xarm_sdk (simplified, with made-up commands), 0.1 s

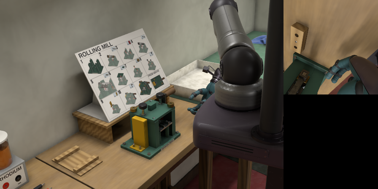R 346 -318 108, 41 91 0, 0 0 -100, 40, tips 15 19 124, 24 74 125, 7 74 125, -10 41 65, -22 39 60. Camera -195 950 798, 48 -77 -42, -86 -50 -6
arm.set_servo_cartesian([345.7, -318.1, 107.8, -89.9, 0.0, -24.0])
arm.set_gripper_position(358)
arm.move_thumb(15.1, 18.8, 123.9)
arm.move_index(24.1, 74.1, 125.0)
arm.move_middle(6.6, 74.4, 125.2)
arm.move_ring(-9.8, 40.7, 65.4)
arm.move_little(-21.6, 39.2, 59.8)

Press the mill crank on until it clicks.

finish()
